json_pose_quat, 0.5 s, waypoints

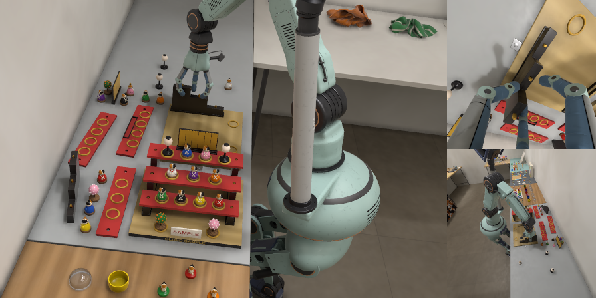R 417 -58 839, -2 8 -100, -50 86 8, 46, tips 0 -12 146, 33 23 147, -33 24 147. Base. Camera -382 1190 1808, 36 -69 -63, -83 -54 11
{"arm": {"position": [0.417, -0.058, 0.839], "rotation": [0.002, -0.257, 0.966, 0.040], "gripper": 0.046, "thumb": [0.000, -0.012, 0.146], "index": [0.033, 0.023, 0.147], "middle": [-0.033, 0.024, 0.147]}, "base": [0.000, 0.000, 0.000]}

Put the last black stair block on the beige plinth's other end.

{"arm": {"position": [0.420, 0.020, 0.904], "rotation": [-0.002, -0.157, 0.987, 0.029], "gripper": 0.104, "thumb": [0.000, -0.056, 0.147], "index": [0.053, 0.031, 0.147], "middle": [-0.052, 0.030, 0.147]}}
